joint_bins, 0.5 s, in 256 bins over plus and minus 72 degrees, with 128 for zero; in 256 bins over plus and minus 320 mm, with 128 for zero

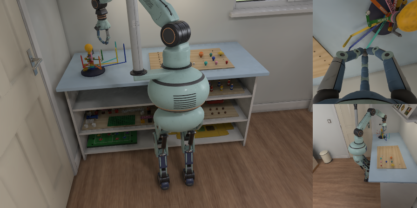R joints -42 39 77 -6 59 10, 432 394 983, 0 -1 -100, 82 57 -1, 9, tips 0 -12 147, 11 7 147, -11 6 146. Torso joints 291. Base. Camera -1275 254 1536, 84 -9 -54, -14 -99 -5

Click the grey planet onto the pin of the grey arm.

119 149 85 128 151 135 22 128 128 128 128 128 128 128 128 128 128 128 128 128
